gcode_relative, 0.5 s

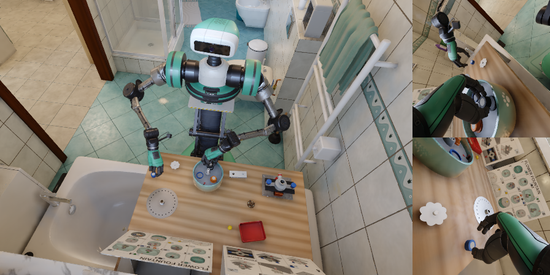R 470 -252 64, 18 -24 -95, 80 61 -1, 40, tips 15 19 125, 24 75 126, 6 74 125, -10 40 66, -21 40 59. L 402 46 94, 29 1 -96, -6 100 0, 23, tips 15 -27 124, 24 -64 125, 7 -65 125, -10 -43 56, -22 -42 51. Base. Camera 1046 75 1220, -59 -6 -81, -14 99 3

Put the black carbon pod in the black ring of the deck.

T1 G91 G1 X1.6 Y-9.1 Z-9.8 A0.2 B-0.1 C-2.9 S40.9
T2 G91 G1 X0.0 Y0.0 Z0.0 A0.0 B0.0 C0.0 S8.6
